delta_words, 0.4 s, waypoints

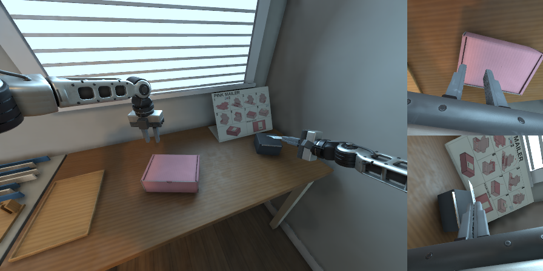R 364 371 476, -40 36 85, 5 -91 41, 0. L -209 343 439, 0 100 0, 100 0 -2, 30. Base. Camera 545, 0 59 80, 100 0 0

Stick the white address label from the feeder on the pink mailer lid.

R left 14 near 2 tipaway 0 close 1 L down 1 tipaway 0 B500500500
